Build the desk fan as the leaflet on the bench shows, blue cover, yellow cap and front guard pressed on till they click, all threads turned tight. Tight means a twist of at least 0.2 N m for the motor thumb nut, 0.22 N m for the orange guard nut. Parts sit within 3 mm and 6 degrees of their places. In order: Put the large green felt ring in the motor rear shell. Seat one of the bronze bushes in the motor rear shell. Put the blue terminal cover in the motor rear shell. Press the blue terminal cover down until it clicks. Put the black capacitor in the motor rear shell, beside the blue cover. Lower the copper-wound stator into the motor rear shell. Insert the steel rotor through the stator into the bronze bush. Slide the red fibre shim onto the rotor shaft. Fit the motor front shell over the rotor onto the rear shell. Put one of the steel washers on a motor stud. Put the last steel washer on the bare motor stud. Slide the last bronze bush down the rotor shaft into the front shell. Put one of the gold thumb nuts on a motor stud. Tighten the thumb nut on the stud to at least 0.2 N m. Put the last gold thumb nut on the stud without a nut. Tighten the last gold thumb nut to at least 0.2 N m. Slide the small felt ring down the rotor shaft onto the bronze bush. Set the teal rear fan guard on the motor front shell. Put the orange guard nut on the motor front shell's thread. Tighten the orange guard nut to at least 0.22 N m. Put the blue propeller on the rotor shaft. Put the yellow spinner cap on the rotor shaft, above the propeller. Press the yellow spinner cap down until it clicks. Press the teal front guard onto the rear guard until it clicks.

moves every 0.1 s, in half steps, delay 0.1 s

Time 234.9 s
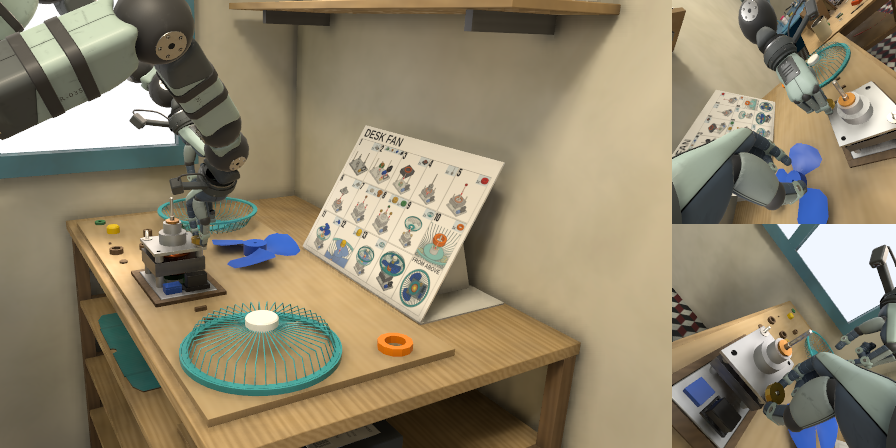C517 R442591518499600500447500585010t513525604i513558605m505536560r492534554e446500442 L438575552500600500413500550014t513479605i513442606m505463562r492466555e372482540

R495498497500604500500t501510497r500500498e493476487
R495498497500612500500t502511497i501491498m500500497r500500498
R498498498500612500500t503511497
R498498500500610498500i502489497m500500497r500500498
R498498500500610498500m500500498r500500498
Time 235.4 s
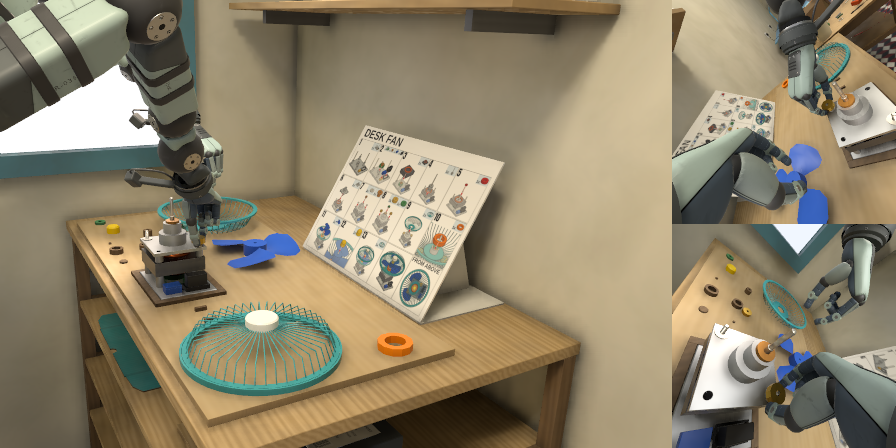C517 R442591517498600499528501596009t511525604i513557605m505537556r492534550e441493443 L438575552500600500413500550014t513479605i513442606m505463562r492466555e373482540

R498498500502612498500
R498498500502590498500t502506499i500495499
R498498500502548498500t500501500i499501500m500500501r500500501
R500498498500492500500t501500500
R501498496500436500500i500501500
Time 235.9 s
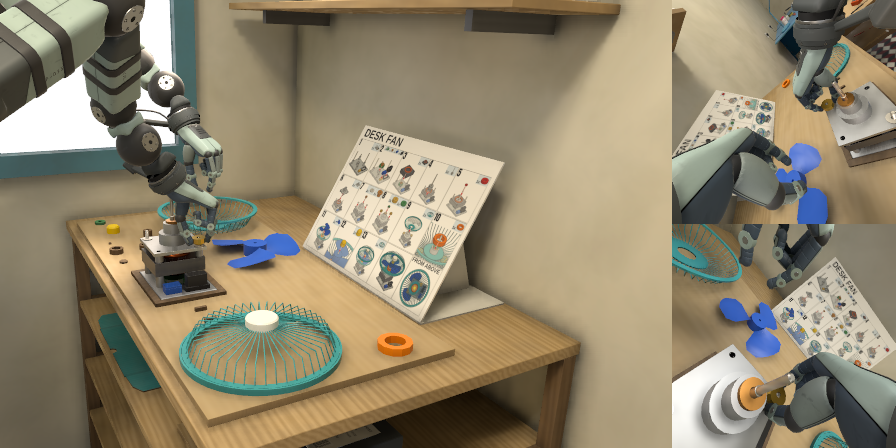C517 R442591518499600500588501547010t510524604i513557605m505536554r492534549e427493460 L438575552500600500413500550014t513479605i513442606m505463562r492466555e373482541

R503498495500404500500
R503498495502394500500
R502498498502390500500i500499500e568524423
R498498498500388500500t499501499
R500498500500386500500
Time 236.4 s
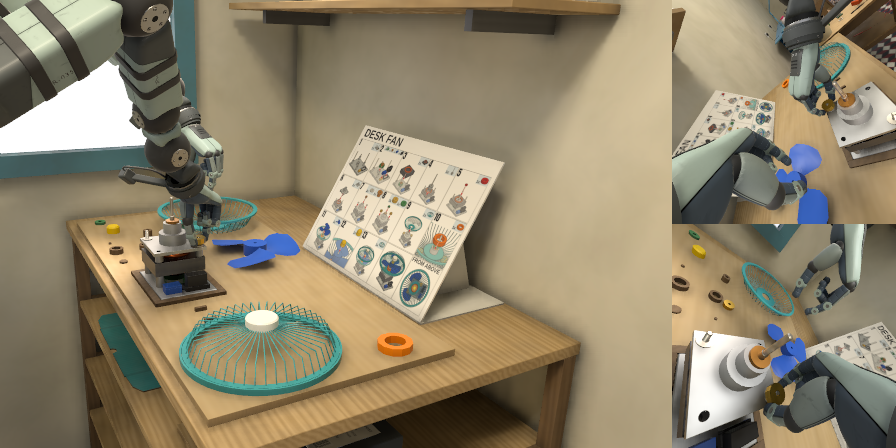C517 R442591517499600500529501596011t512524604i513558605m505536555r492534549e441493443 L438575552500600500413500550014t513479605i513442606m505463562r492466555e373482541

R500498500502386500500
R498500498502404502500t501501500i500498500m500500508r500500506
R497500496500446500500t502506500i501494499m500500506r500500505
R497498496500498500500t502510498i501490498m500501501r500500501
R497498496500558500500t501506498i501493498m500500497r500500498
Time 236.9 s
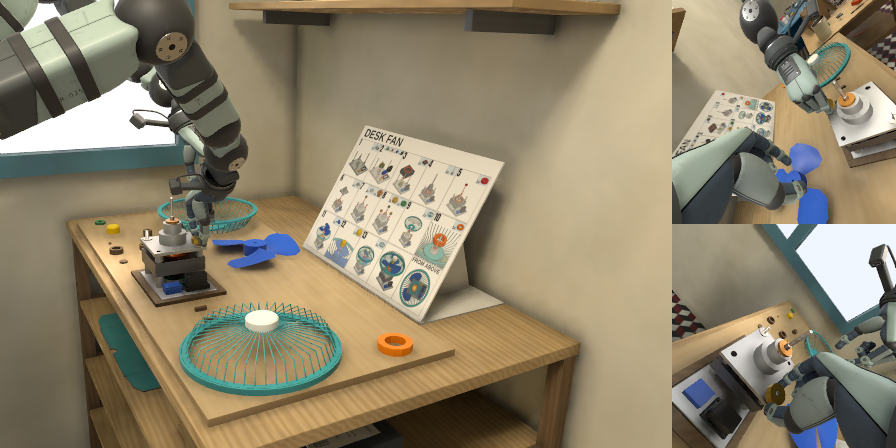C517 R442591518499600500447500585010t512524604i513558605m505536560r492534554e446500442 L438575552500600500413500550014t513479605i513442606m505463562r492466555e372482540

R497500496500598500500t500502499i500497499e496480482
R497498496500612500500t501503499i500497499m500500497r500500498
R498498498500612500500t502505499i500495499r500500498
R498498498500610498500t502503499i501495499r500500498
R498498500500608498500t502502500i501496500m500501499r500501498
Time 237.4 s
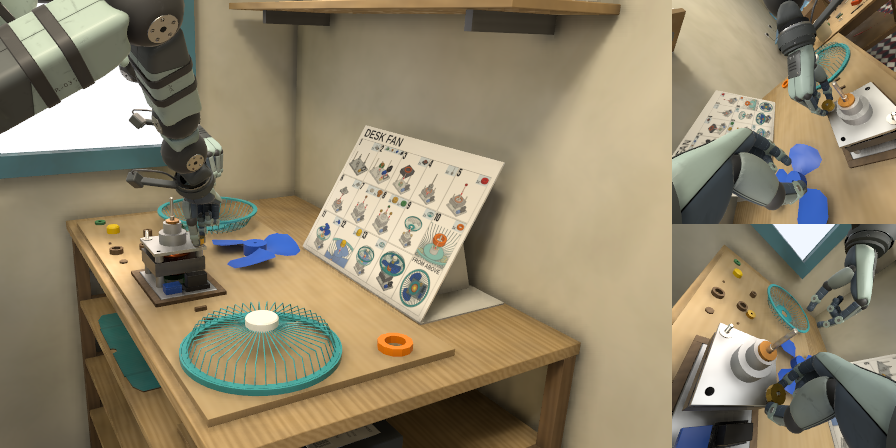C517 R442591517498600500522501597009t511525603i513557605m505537556r492534551e442494442 L438575552500600500413500550014t513479605i513442606m505463562r492466555e372482540

R498498500500610500500t501503500
R500498498502600500500t501505499i500495499
R500498498502560498500t501507498i500495498
Rt502508498i500494498m500500499r500501499
R501498496500504500500t502506499i500496499
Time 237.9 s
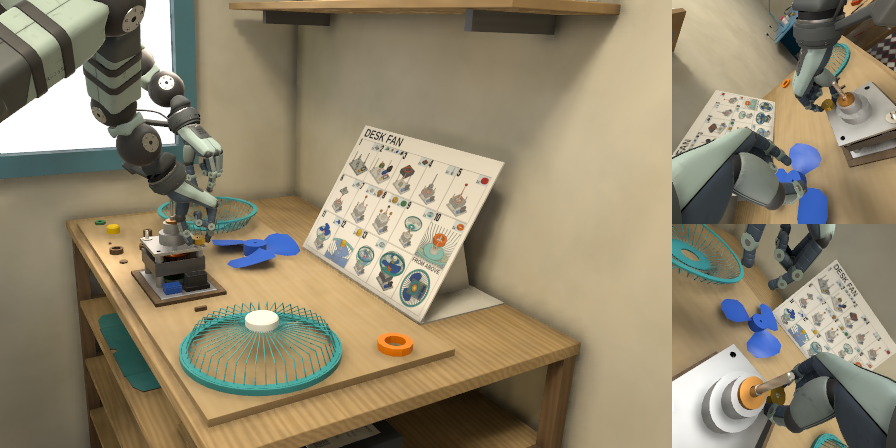C517 R442591518500600500587500548010t511524604i513556605m505537555r492535549e427493460 L438575552500600500413500550014t513479605i513442606m505463562r492466555e372482540

Rt502504500i500498500
Rt502504499m500500501r500500501
Rt501503499i500499499m500500501
Rt500501500i500499500m500500501r500499500
R500500498500488500500t499500500i500500499m500500499r500500499
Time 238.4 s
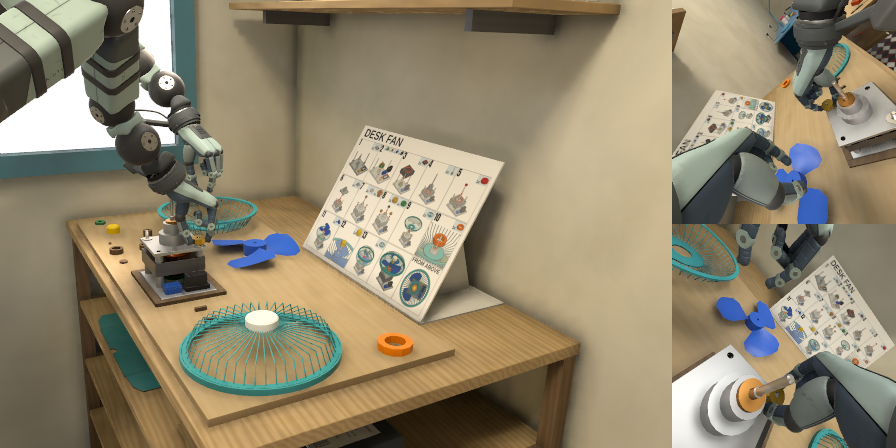C517 R442591517500600500588500547011t512524604i513557605m505537555r492536549e426493461 L438575552500600500413500550014t513479605i513442606m505463562r492466555e372482540

R500500498500448502500i501500500m500500499
R501500496500412502500i501500500
R501498494500394500500i500499500e578506411
R501498496500392500500t500501500i499499500
R500500498502390502500
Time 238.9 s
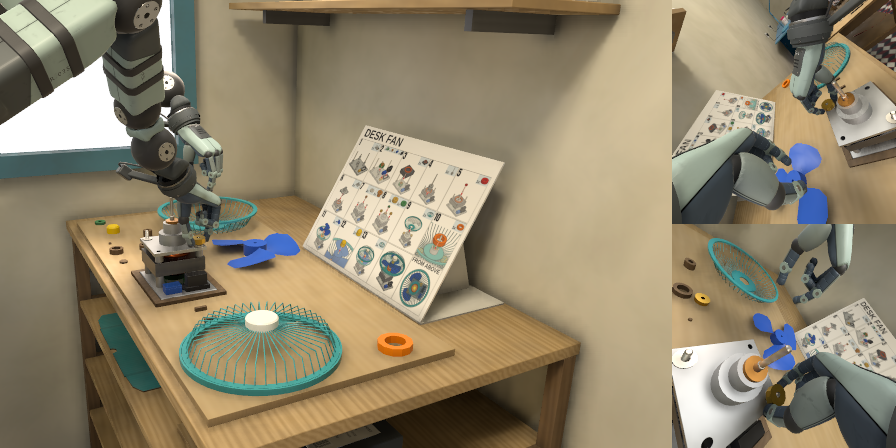C517 R442591517499600499552501585013t511523604i513558605m505537554r492536548e437492448 L438575552500600500413500550014t513479605i513442606m505463562r492466555e373482540

R498500498502388502500
R498498498502386500500
R500498498500394500500t501500500i500501500m500499509r500498508
R498498498500432500500t502505499i501496499m500499508r500498507
R498498498500480500500t502509498i502491498m500500504r500499503
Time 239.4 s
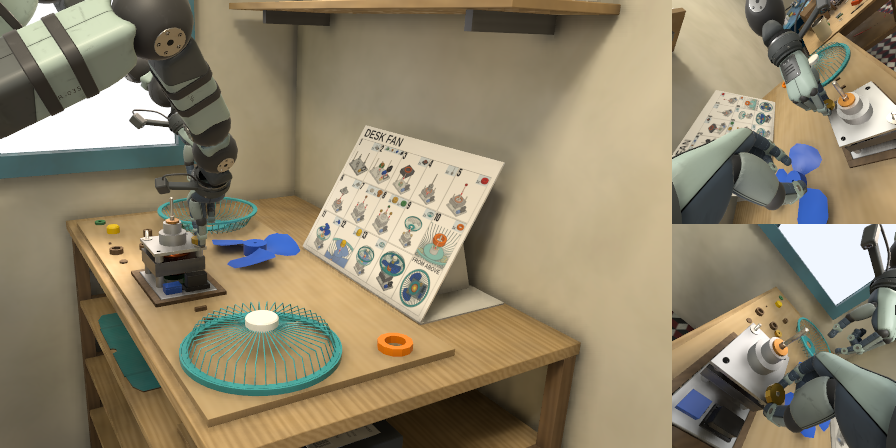C517 R442591517499600500457500590012t511523604i512559605m505537556r492535550e446499441 L438575552500600500413500550014t513479605i513442606m505463562r492466555e372482540

R497500496500540500500t502512497i502488498m500500498r500500498
R497498496500588500500t501511497i501490498
R497498495500610500500m500500497r500500498e488474492
R497500496500612500500i501490497m500500497r500500498
R498500498500610500500t503510497r500500498
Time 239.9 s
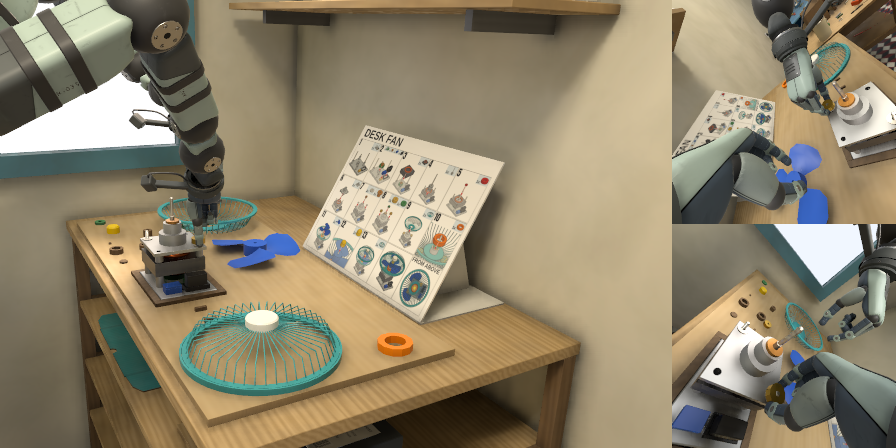C517 R442591517499600500496500600008t511526604i513557605m505536558r492534552e445496440 L438575552500600500413500550014t513479605i513442606m505463562r492466555e372482540

R498498498500610498500m500500497r500500498
R496498499500610498500
R496498501500606498500t502509498i501492498r500500499
R498498500502572498500t500503499i500497499m500500501
R498498500502528500500t500501500i500501500r500500501
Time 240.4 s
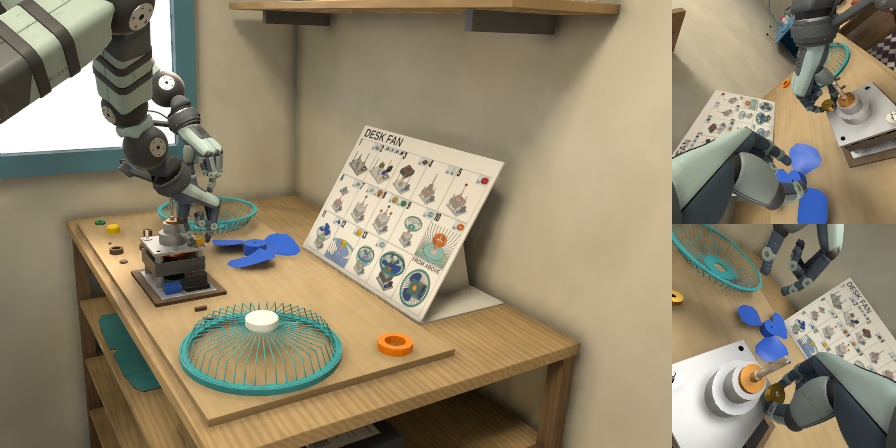C517 R442591517499600500581501559009t512525604i513556605m505536554r492534549e429492457 L438575552500600500413500550014t513479605i513442606m505463562r492466555e372482540

R500498498500468500500t501500500
R502498498498420500500
R503500495500398500500e574502414
R501500496500392500500
R502500498500390500500
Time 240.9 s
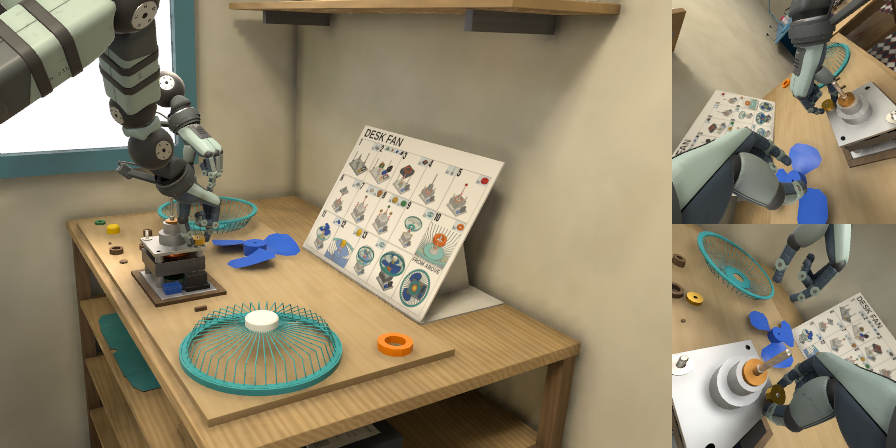C517 R442591517499600499557501582012t513523605i513558605m505536555r492534550e436492450 L438575552500600500413500550014t513479605i513442606m505463562r492466555e373482540

R500498498500388502500
R498498498502388502500
R498498498502388502500i500501501m500500505r500500504
R500498498502418500500t500505499i500496500m500500506r500500505
R500498498500462500500t501509498i501491498m500500503r500500502
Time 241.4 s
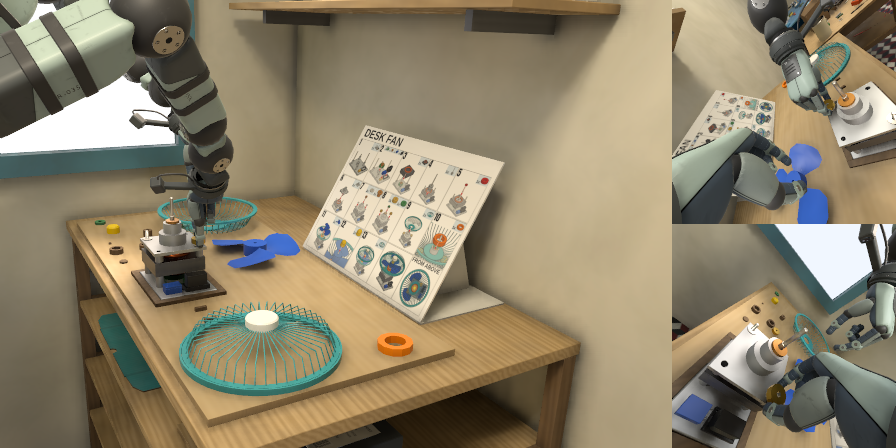C517 R442591517499600500461500592012t512523604i513559605m505536557r492534551e446498441 L438575552500600500413500550014t513479605i513442606m505463562r492466555e372482540

R498500498500524500500t501512497i501488497m500500498r500500498e504500491
R497500496500578500500
R497498496500606500500t501512496m500500497r500500498
R497498496500612500500m500500497r500500498
R498498498500610498500t502511497r500500498
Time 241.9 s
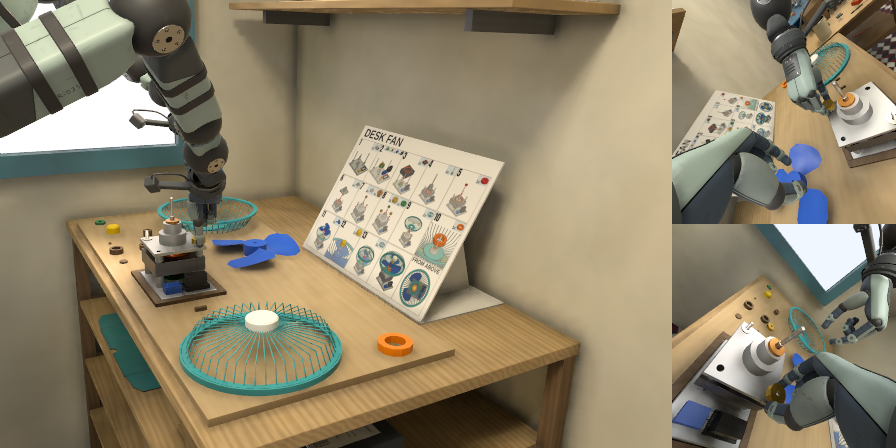C517 R442591517499600500490500600008t512526604i513557605m506536557r492534551e445496439 L438575552500600500413500550014t513479605i513442606m505463562r492466555e372482540

R498500500500608498500i502488497m500500498r500500498e452484565
R498498500500608500500
R498498500500610500500t502511497i501490497m500501498r500501498
R498498500502586500500t501505499i500495499m500500499r500500499
R498498498502544498500t500501500i499501500m500500501r500500501
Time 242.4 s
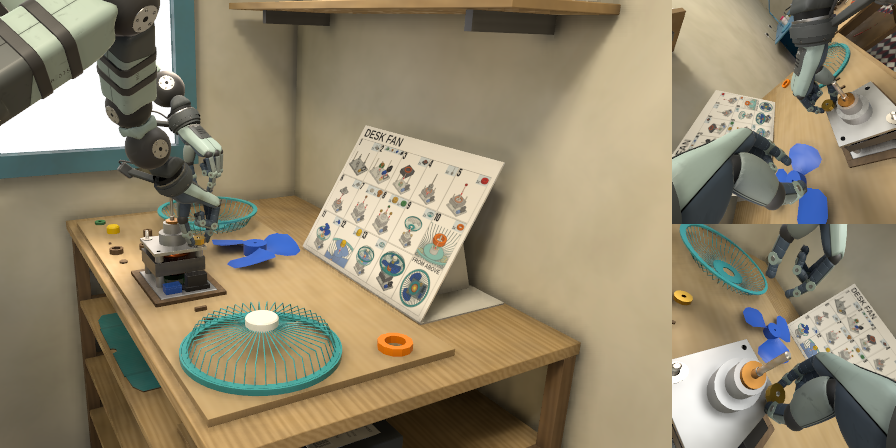C517 R442591517499600500578501563009t512525604i513557605m506536554r492534548e431493456 L438575552500600500413500550014t513479605i513442606m505463562r492466555e373482541

R502498498500486500500t501500500i500501500
R502500498498432502500t501500500i500501500
R503500495500402502500t501500500
R503500495502394500500i500501500
R502498498502392500500
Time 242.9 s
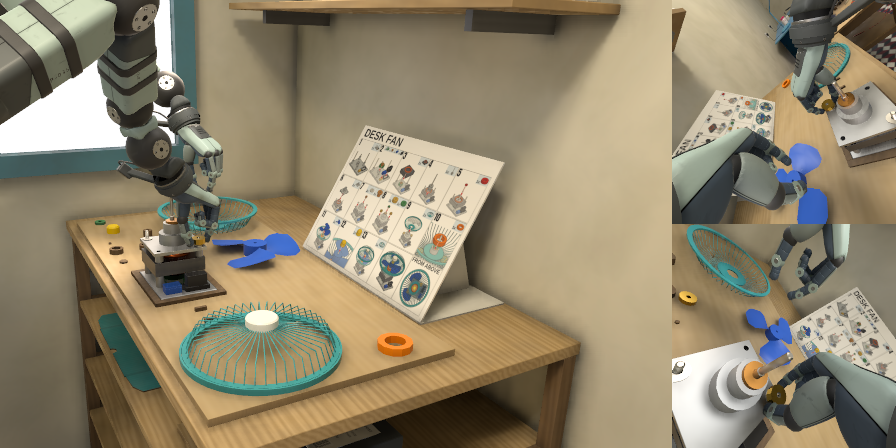C517 R442591517499600499562501579012t512523605i513558605m506536555r492534549e435492451 L438575552500600500413500550014t513479605i513442606m505463562r492466555e373482540

R500498500500388500500e552532445
R498498500500386502500t500501499
R500498498500386502500i500499500
R500498498502406500500t501500500i500497500m500500507r500500506
R498498498502450500500i500499500
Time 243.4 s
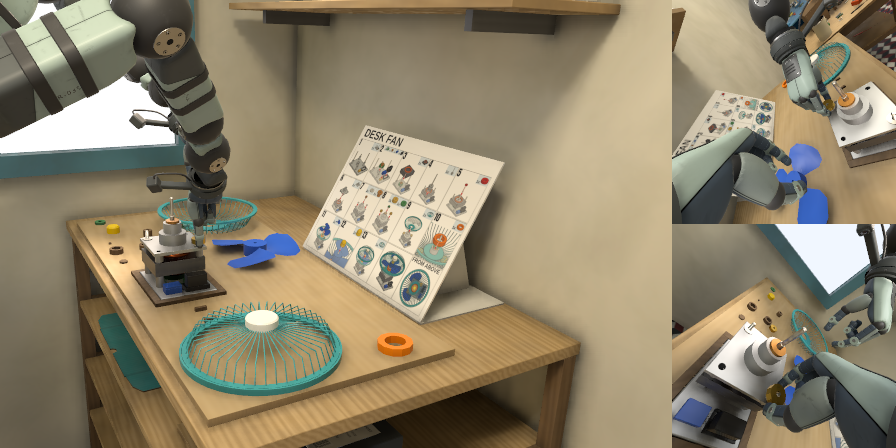C517 R442591517499600499466501594012t512523604i513559605m506536555r492534549e446498440 L438575552500600500413500550014t513479605i513442606m505463562r492466555e372482541

R497500496500506500500t501505499i501495499r500500504
R497500496500562500500t501510498i502491498m500501499r500500498
R497498496500600500500t501511497i502489497m500500497
R497498496500612500500t502511497i501489497
R498498498500612500500m500500497r500500498e469478531
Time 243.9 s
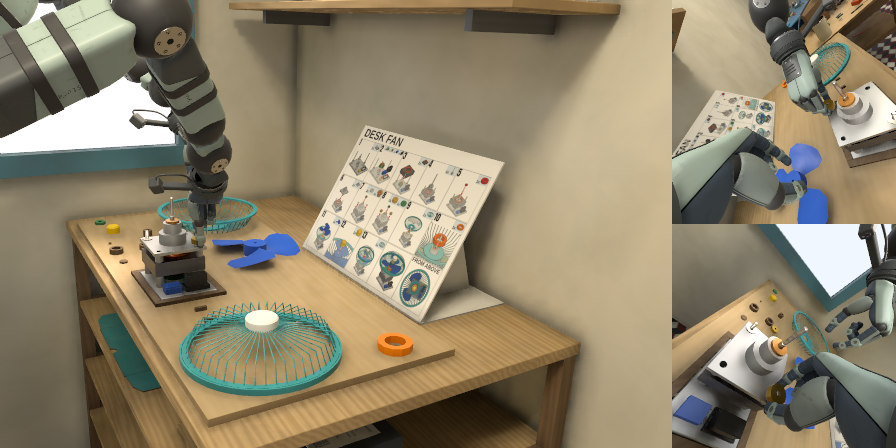C517 R442591517499600499484500599009t512525604i514557605m506537560r492534553e445497439 L438575552500600500413500550014t513479605i513442606m505463562r492466555e372482540

R498498498500610500500r500500498
R498498498500610498500m500500497r500500498
R498498500500610498500
R498496500502596498500m500500498r500500498
R498496498502554498500
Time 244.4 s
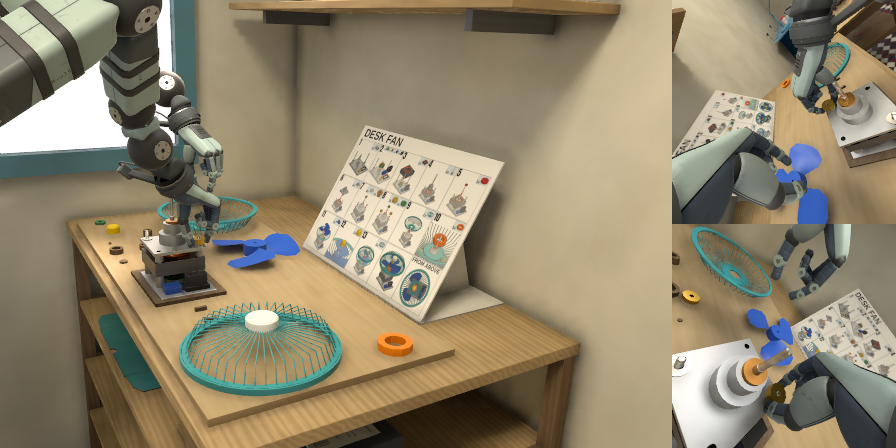C517 R442591517499600499574501567009t513525604i513557605m506537556r492534550e432492455 L438575552500600500413500550014t513479605i513442606m505463562r492466555e372482540

R500498498502518500500t502511497m500501498r500501498
hold
hold
Rt501507499i500494499
R500498498500494500500t500501500i500499500m500500501
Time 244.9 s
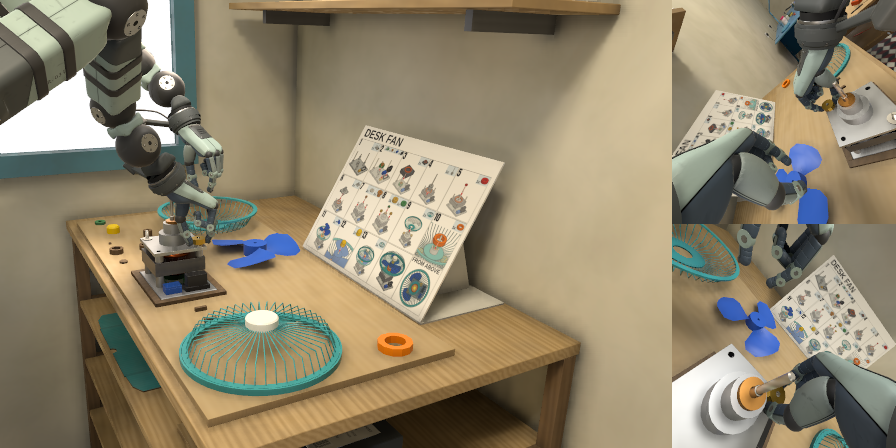C517 R442591517499600501588500547010t513525604i513556605m506538553r492535548e427494460 L438575552500600500413500550014t513479605i513442606m505463562r492466555e373482540

R500498498500458500500t499500500i500501500
R502498498498418500500t500500499
R503500495500396500500
R501500496502392500500e573516414
R501498496502390500500
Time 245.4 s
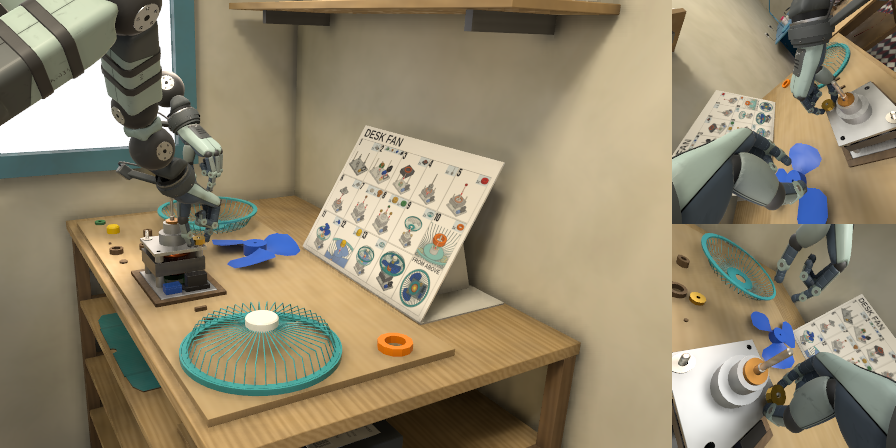C517 R442591517499600499555501583013t512523604i513558605m506538554r492535548e436492449 L438575552500600500413500550014t513479605i513442606m505463562r492466555e372482540

R500498498500388502500
R498498498500388502500
R498498498500390500500t500499501m500499507r500499506
R498498498502422500500t501500500m500499508r500499508
Rt501505499i501494499m500500505r500500505
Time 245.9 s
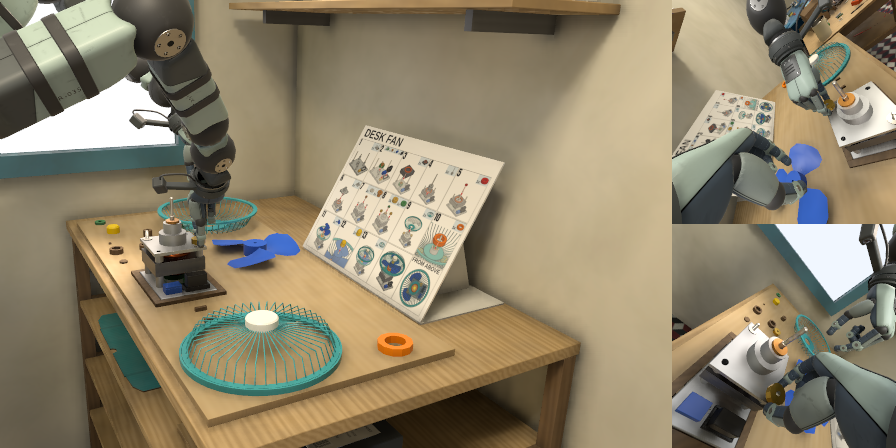C517 R442591517499600499460500591012t512523604i513559605m506537556r492534549e446499441 L438575552500600500413500550014t513479605i513442606m505463562r492466555e372482540

R497500496500530500500t501510498i501490498m500500499r499501499
R497500496498582500500t501511497i501489497r500500498e500482480
R497500496500608500500m500500497r500500498
R499500496500614498500m500500497r500500498
R498500498500610498500i501489498r500500498
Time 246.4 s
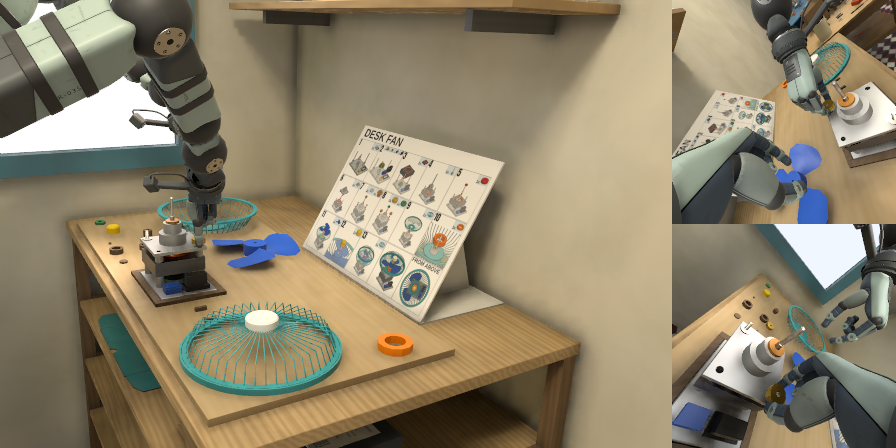C517 R442591517498600500492500600009t512525604i513557605m506536559r492534552e446497439 L438575552500600500413500550014t513479605i513442606m505463562r492466555e372482540

R498498498500608498500m500500497r500500498
R498498498500608500500
R498500498502610500500m500500498r500501498
R498498498502580500500
R498498498500538500500i502490497m500501498r500501498
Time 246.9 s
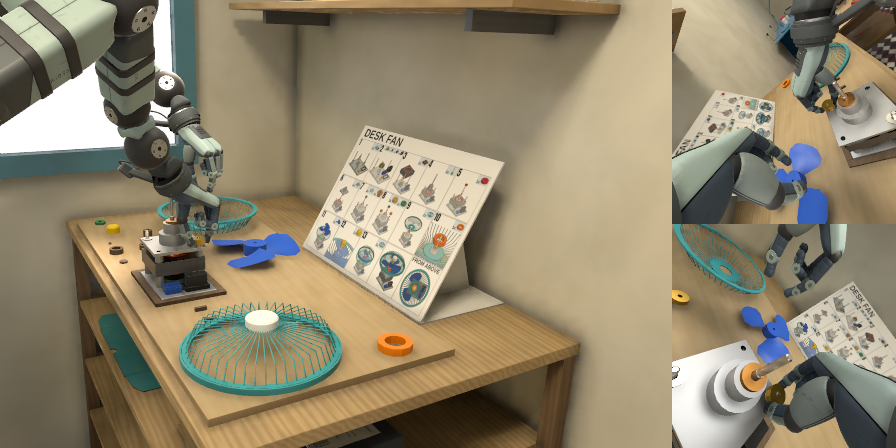C517 R442591517499600500579501561009t512525604i512556605m506537555r492535549e431493457 L438575552500600500413500550014t513479605i513442606m505463562r492466555e373482540

R499498496500510500500
hold
Rt502510498i501491498r500501499
R500498498t500504499i500496499
Rt499500500i499500500r500500501
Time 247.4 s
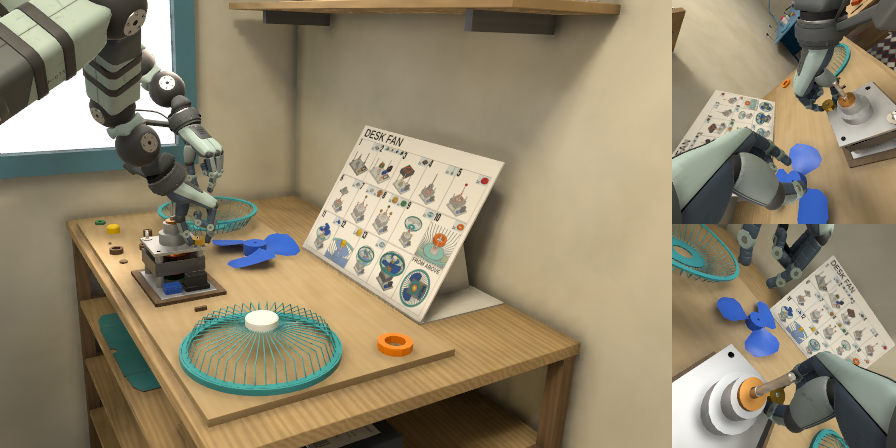C517 R442591517500600501588500547010t512525604i513556605m506538553r492536547e427494460 L438575552500600500413500550014t513479605i513442606m505463562r492466555e373482540

R500500498500470500500t500499500i500501500r500499501
R501500496500426500500e557496438
R501500496500400502500
R503498495500394502500
R502498498500392500500
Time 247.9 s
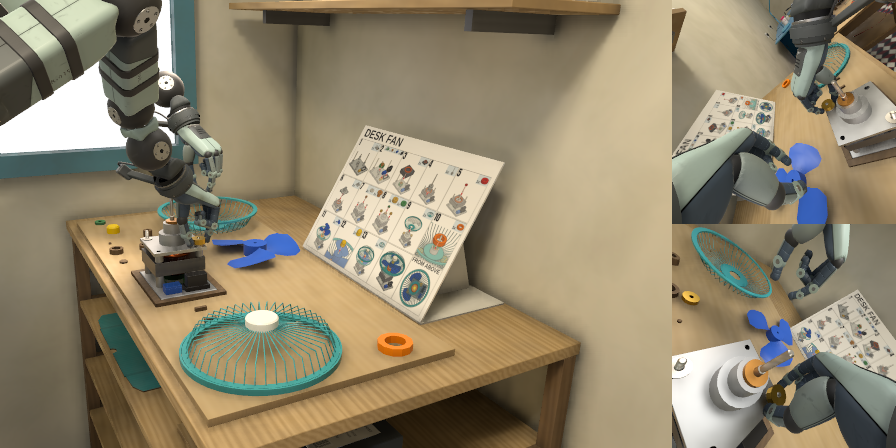C517 R442591517499600500560501580012t512523604i513558605m506538553r492535548e436493450 L438575552500600500413500550014t513479605i513442606m505463562r492466555e372482540

R498498498500388500500
R498498498502388500500
R498498498502388502500
R500498498502410500500m499499510r500498508
R500500498500452500500t501504499i501495499m499499509r500498507
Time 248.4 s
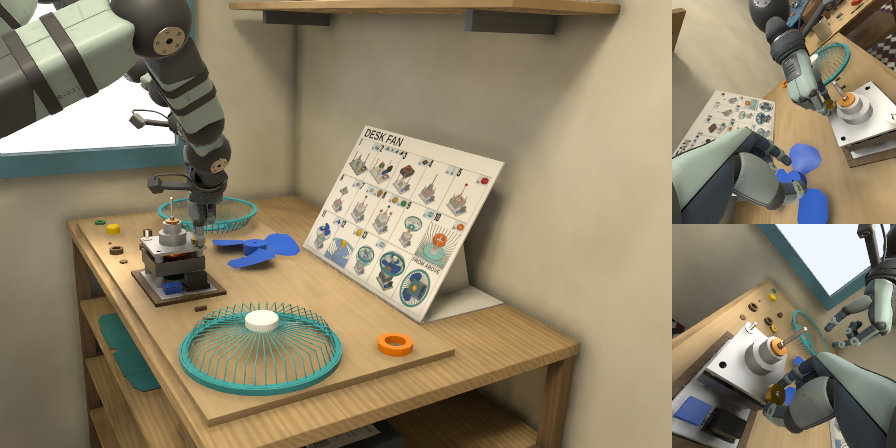C517 R442591517499600500465500594013t512523604i513559605m506538553r492535548e446499440 L438575552500600500413500550014t513479605i513442606m505463562r492466555e372482540

R497500496500512500500t501508498i501491498m500500505r500500503e507506495
R495500497500568500500t501509498i501489498m500500498r500500498
R497498495500602500500i501491498
R497498496500612500500t502510498i501490498m500500497r500500498
R498498498500612500500i501489497m500500497r500500498
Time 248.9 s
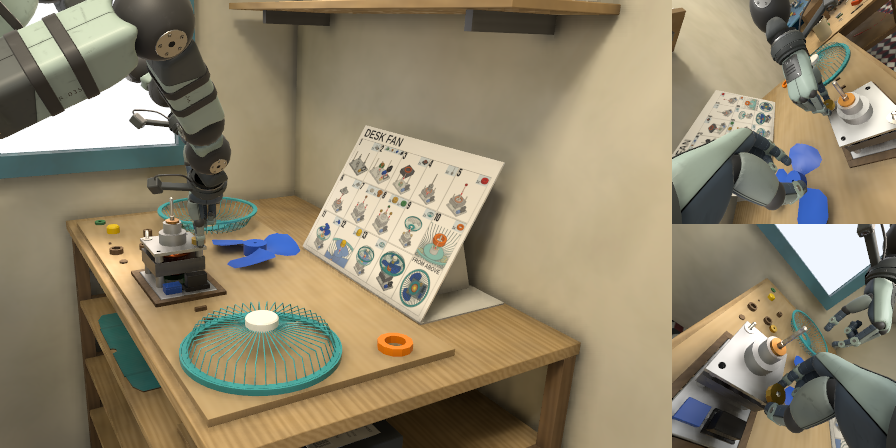C517 R442591517499600500486500599009t511525604i513557605m505536558r492534552e446497439 L438575552500600500413500550014t513479605i513442606m505463562r492466555e372482540

R498498498500610500500r500500498
R498498498500608498500t503510497m500500497r500500498
R498498498500608498500
R498498498500592498500
R498498498502552498500t502510497m500501499r500501499
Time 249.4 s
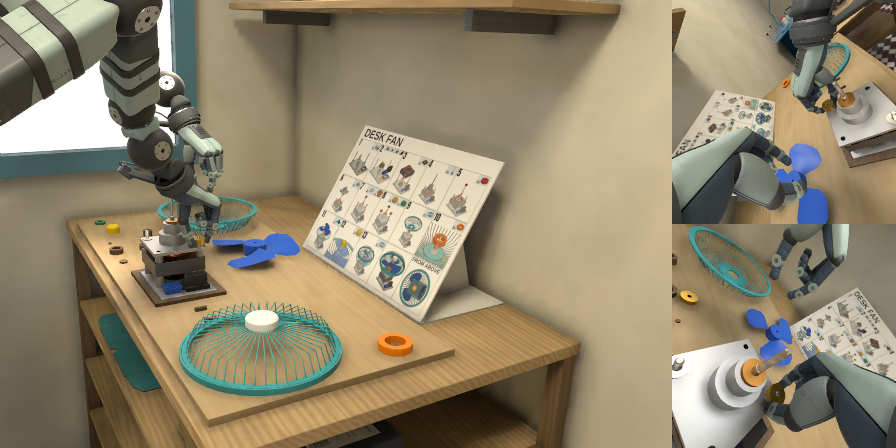C517 R442591517499600500575501566009t512525604i513556605m505536554r492534549e432492455 L438575552500600500413500550014t513479605i513442606m505463562r492466555e373482540

hold
R500498498500504500500
Rm500501499r500501499
hold
Rt501507498i501494498
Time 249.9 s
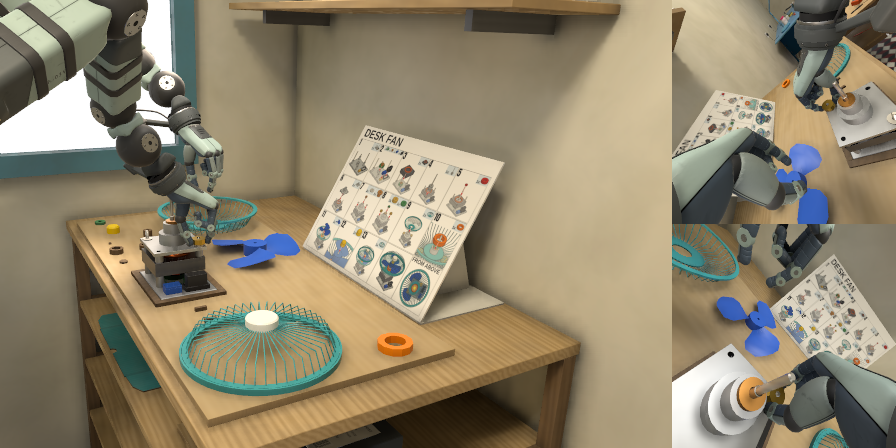C517 R442591517499600500588500547010t512525604i513556605m505538553r492535548e427494460 L438575552500600500413500550014t513479605i513442606m505463562r492466555e373482540

Rt500501500i500499500m500499501r500499501
R500498498500484500500t500499500i500501500e518502486
R500498498500444500500
R499500496500408500500i500501500
R501498494500394500500
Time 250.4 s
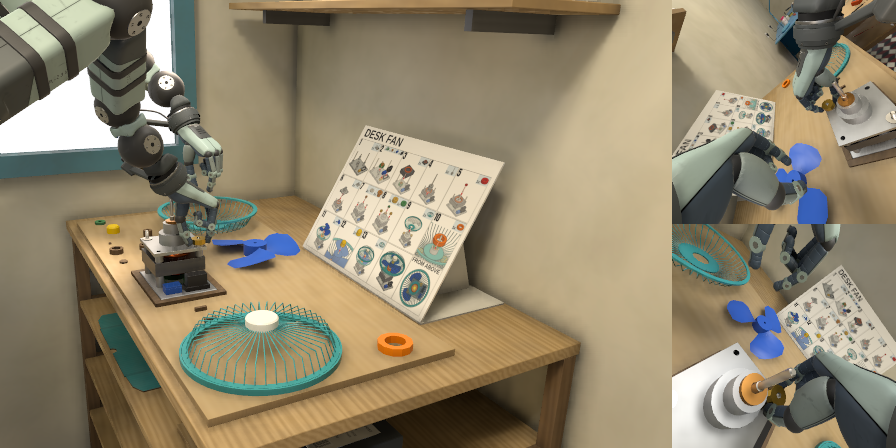C517 R442591518499600500579501562012t512523604i512557605m505537553r492534548e431493456 L438575552500600500413500550014t513479605i513442606m505463562r492466555e373482541

R501498496500392502500
R500500498500390502500
R500498500502388500500e541536461
R500498500502388500500
R500498498502398502500t500499500i500498500m500500509r500499507
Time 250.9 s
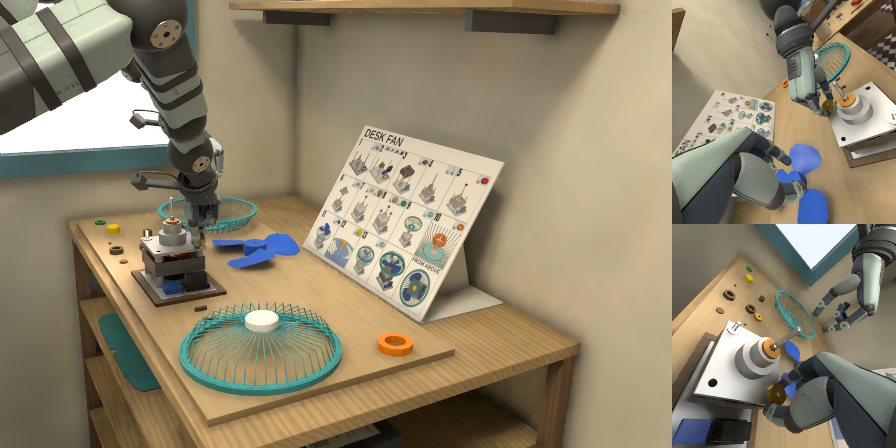C517 R442591517499600499492501600012t512523604i512559605m505537553r492534549e445497439 L438575552500600500413500550014t513479605i513442606m505463562r492466555e372482541

R499498496500436500500t501501500
R497500496500486500500t501505499i501494499m500500506r500500504
R497498496500546500500t501510498i502489498m500500499r500501499
R497498496500592500500t501511497i502488497r500500497
R497498496500610500500t502511497m500500497
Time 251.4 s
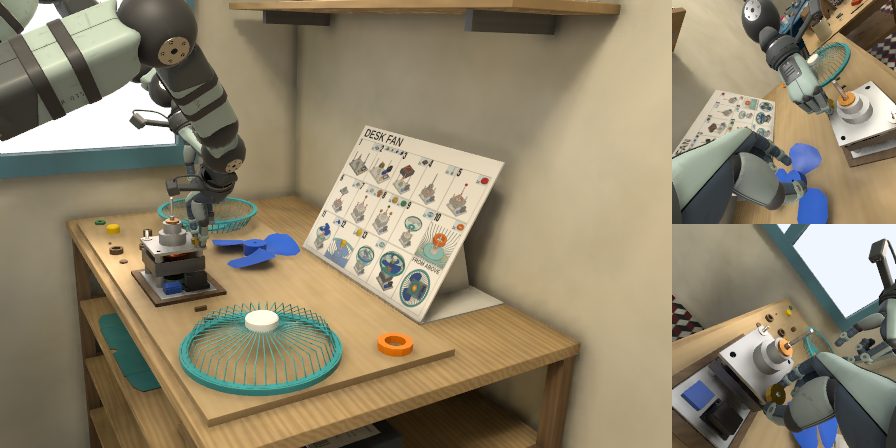C517 R442591518499600500459500591010t512524604i513557605m505536561r492534554e447500440 L438575552500600500413500550014t513479605i513442606m505463562r492466555e372482540

R497498496500612500500i501488496m500500497r500500498
R498498498500610500500r500500498e461480551
R498498498500608498500i501488497m500500497r500500498
R498498498500608498500t502511497r500500498
R498498498500604498500
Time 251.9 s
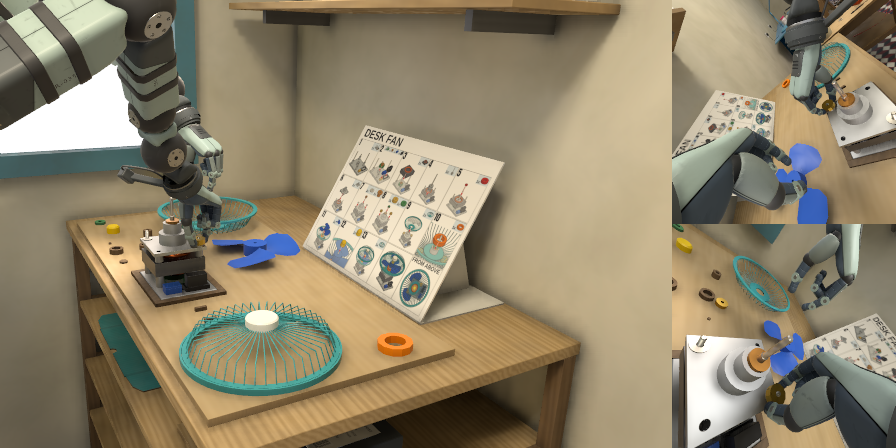C517 R442591517498600500554501584009t512525604i513556605m505537557r492534550e438493448 L438575552500600500413500550014t513479605i513442606m505463562r492466555e373482541

R498496498502570498500m500500498r500501498
hold
R500498498500506500500
Rt504511497i502489497m500501499r500501499
hold
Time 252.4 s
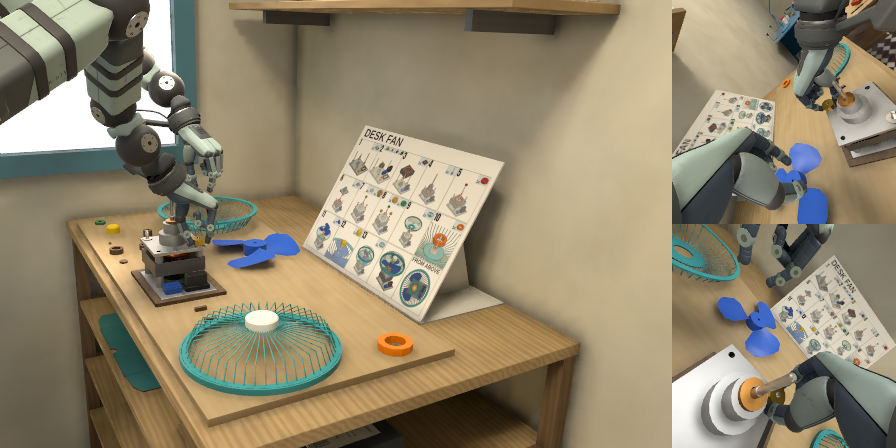C517 R442591517499600500588500547009t511525604i512556605m506537554r492535548e428494460 L438575552500600500413500550014t513479605i513442606m505463562r492466555e373482540

Rt502509498i501491498
Rt501504499i500497499
R500498498500496500500t499500500i499500500m500499501r500499501
R499498496500462500500t500499500i500501500
R501498496500420500500
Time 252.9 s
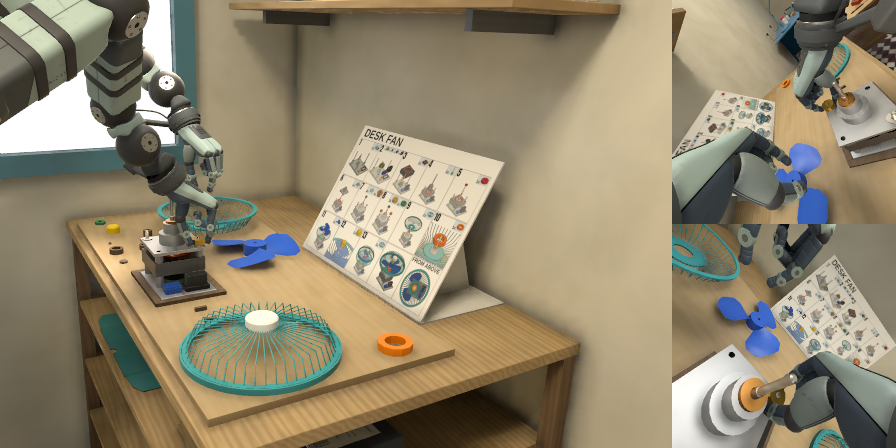C517 R442591517500600500588500548011t511524604i512557605m506537553r492535547e428494460 L438575552500600500413500550014t513479605i513442606m505463562r492466555e373482541

R501500496500398502500t500499500i500501500e576504409
R501500496500394502500
R502500498502390502500
R500498498502388500500
R498498498502388500500
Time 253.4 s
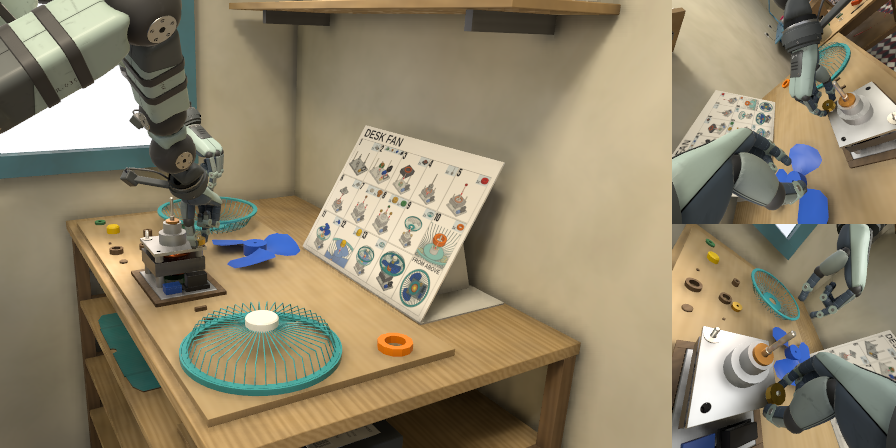C517 R442591517499600499521501598013t511522604i512559606m506537554r492534548e443495441 L438575552500600500413500550014t513479605i513442606m505463562r492466555e372482540

R498498500500388500500t501500500i500498500m500500507r500499506
R500498498500418500500t501504500m500500508r500499507
R497498496500462500500t501505500
R497500496500524500500
R497500496500578500500t501501500i501495499e504486479
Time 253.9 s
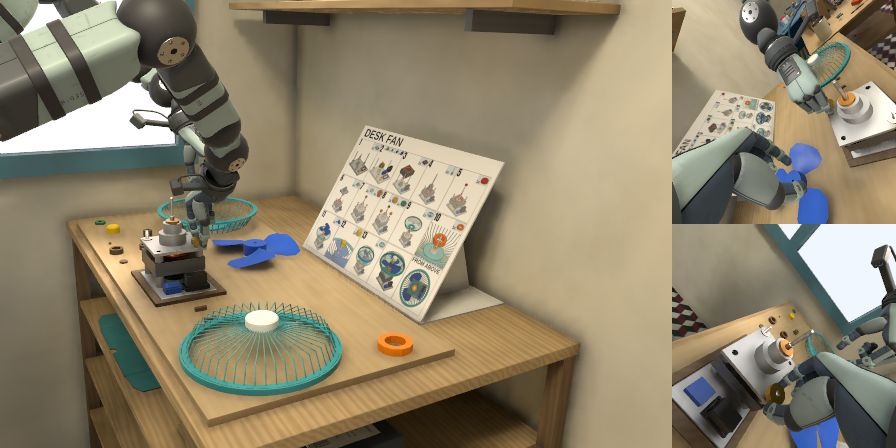C517 R442591517499600499447500584010t512525604i512558606m506536561r492533554e446501442 L438575552500600500413500550014t513479605i513442606m505463562r492466555e372482540

R497498496500606500500t501505498i501491498r500500499
R495498497500612500500t502510497i502487497m500500497r500500498
R496498499500610500500t502512496i502486496r500500497
R498498498500608498500t502509498i501488497
R498498498500608498500t503511497i501488497m500500497r500500498
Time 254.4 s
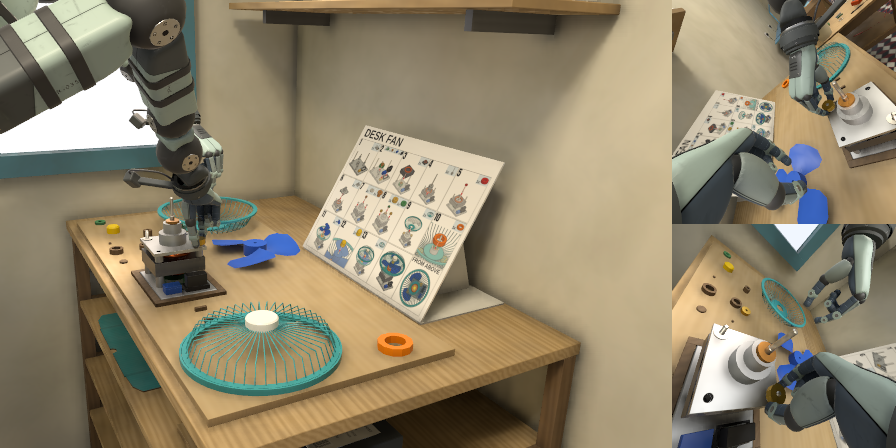C517 R442591517498600499530501595008t511526604i513556605m506536559r492534553e442494443 L438575552500600500413500550014t513479605i513442606m505463562r492466555e373482541

R498498498502608498500t504511497r500500498
R500498498502586498500m500500497r500500498
R500498498502544500500m500500497r500500498
hold
R501498496500502500500t506512497m500500498r500501498
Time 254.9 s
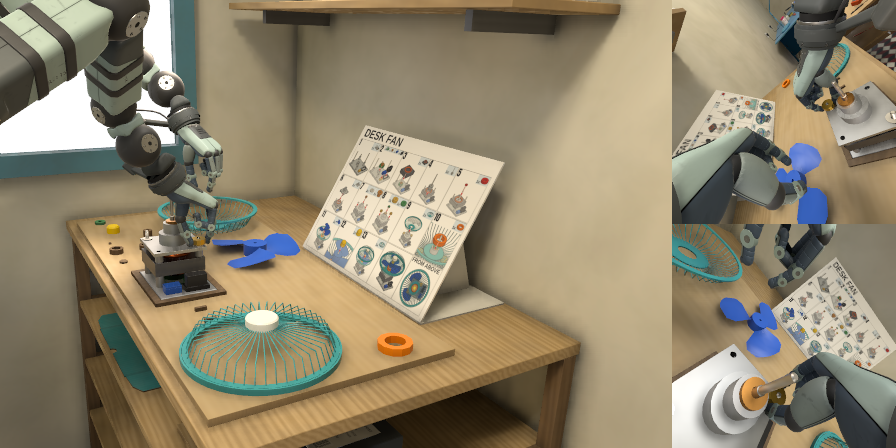C517 R442591518500600500588500548009t510525604i513556605m506537555r492534550e428494460 L438575552500600500413500550014t513479605i513442606m505463562r492466555e373482541

hold
hold
Rt503506499i501495499
Rt499500500i500499500m500500501r500499501
R499498496500498500500i500501500
